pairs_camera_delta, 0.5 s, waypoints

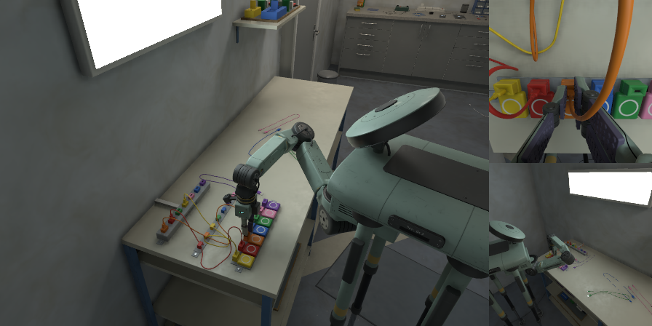R 6 244 1213, 0 82 57, 38 -53 76, 10. Base. Camera 1810, -1 -82 -57

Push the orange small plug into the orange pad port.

position x=+1 y=-1 z=+1 grip=+13 | base forward=+0 left=+0 turn_left=+0.0
